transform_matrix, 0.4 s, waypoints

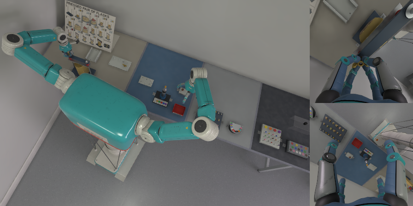R 337 -364 1281, 0 0 -100, 0 100 0, 126, tips 0 -73 123, 72 0 123, 0 72 123, -72 0 123. L 291 516 1061, 0 0 -100, 9 -100 0, 10, tips 0 11 124, 12 0 123, 0 -13 124, -12 0 123. Base. Camera -293 -350 2419, 38 10 -92, 47 -88 10
right matrix: -1.000 0.000 -0.001 0.337 0.000 1.000 0.001 -0.364 0.001 0.001 -1.000 1.281; gripper: 0.126; thumb: 0.000 -0.073 0.123; index: 0.072 0.000 0.123; middle: 0.000 0.072 0.123; ring: -0.072 0.000 0.123
left matrix: 0.996 0.086 -0.003 0.291 0.086 -0.996 -0.004 0.516 -0.003 0.004 -1.000 1.061; gripper: 0.010; thumb: 0.000 0.011 0.124; index: 0.012 0.000 0.123; middle: 0.000 -0.013 0.124; ring: -0.012 0.000 0.123
base: 0.000 0.000 0.000

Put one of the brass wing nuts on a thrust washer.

right matrix: -1.000 0.000 0.000 0.337 0.000 1.000 0.000 -0.363 0.000 0.000 -1.000 1.281
left matrix: 0.687 -0.727 -0.008 0.290 -0.727 -0.687 -0.005 0.519 -0.002 0.010 -1.000 1.059; gripper: 0.000; thumb: 0.001 0.001 0.119; index: -0.006 -0.004 0.112; middle: 0.005 0.008 0.111; ring: -0.002 -0.004 0.118
